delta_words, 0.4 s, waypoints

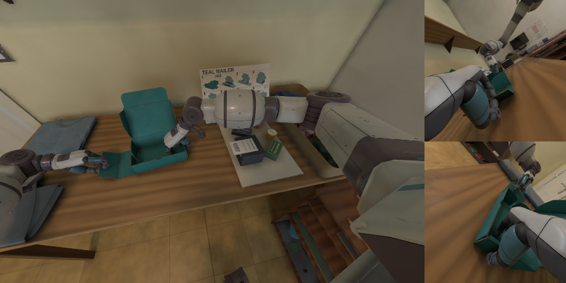R -162 565 436, 5 98 20, -95 11 -31, 31, tips 21 23 153, 22 93 154, 8 54 93. L -481 561 332, 53 83 18, -78 56 -28, 0, tips 25 -46 131, 28 -69 133, 8 -55 79. Base. Camera 592, 0 75 66, 100 0 0

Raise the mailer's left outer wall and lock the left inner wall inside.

R left 1 down 20 away 1 tipright 1 open 13t500500500i497528499m500500500 L right 17 up 21 away 9 tipnear 3 tipleft 9t501494498i501506498m500499500 B500500499
